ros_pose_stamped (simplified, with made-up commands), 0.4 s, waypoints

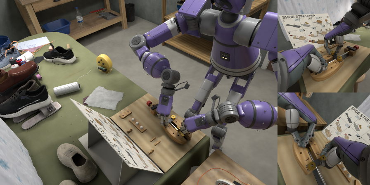R 486 -53 799, 3 0 -100, 94 35 3, 13, tips 13 32 124, 24 60 125, 6 61 125, -10 43 56. L 458 34 801, -11 -48 -87, -88 45 -14, 0, tips 15 -42 124, 22 -51 126, 4 -50 125, -11 -46 118. Base. Camera 1008 325 1595, -50 -53 -68, -67 74 -8
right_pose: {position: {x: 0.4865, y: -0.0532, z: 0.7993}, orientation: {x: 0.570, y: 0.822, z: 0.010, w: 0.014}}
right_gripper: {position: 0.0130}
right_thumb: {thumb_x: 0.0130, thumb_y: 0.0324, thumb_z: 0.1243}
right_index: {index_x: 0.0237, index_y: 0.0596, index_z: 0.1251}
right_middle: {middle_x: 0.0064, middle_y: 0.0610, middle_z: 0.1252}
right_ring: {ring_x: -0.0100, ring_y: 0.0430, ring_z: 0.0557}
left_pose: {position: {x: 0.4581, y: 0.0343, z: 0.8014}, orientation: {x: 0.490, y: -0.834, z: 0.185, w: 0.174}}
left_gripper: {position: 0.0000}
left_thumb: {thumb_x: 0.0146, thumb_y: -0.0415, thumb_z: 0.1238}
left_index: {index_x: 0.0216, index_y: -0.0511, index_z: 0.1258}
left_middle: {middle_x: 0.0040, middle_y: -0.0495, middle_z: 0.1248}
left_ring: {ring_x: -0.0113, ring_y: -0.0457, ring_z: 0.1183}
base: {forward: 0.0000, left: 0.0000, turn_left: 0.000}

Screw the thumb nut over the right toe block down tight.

right_pose: {position: {x: 0.4872, y: -0.0520, z: 0.8003}, orientation: {x: 0.806, y: 0.591, z: 0.011, w: 0.018}}
right_gripper: {position: 0.0084}
right_thumb: {thumb_x: 0.0138, thumb_y: 0.0321, thumb_z: 0.1245}
right_index: {index_x: 0.0238, index_y: 0.0600, index_z: 0.1250}
right_middle: {middle_x: 0.0063, middle_y: 0.0609, middle_z: 0.1248}
right_ring: {ring_x: -0.0100, ring_y: 0.0433, ring_z: 0.0557}
left_pose: {position: {x: 0.4562, y: 0.0350, z: 0.7944}, orientation: {x: 0.491, y: -0.833, z: 0.182, w: 0.180}}
left_thumb: {thumb_x: 0.0147, thumb_y: -0.0446, thumb_z: 0.1228}
left_index: {index_x: 0.0207, index_y: -0.0474, index_z: 0.1245}
left_middle: {middle_x: 0.0039, middle_y: -0.0498, middle_z: 0.1244}
left_ring: {ring_x: -0.0122, ring_y: -0.0516, ring_z: 0.1217}
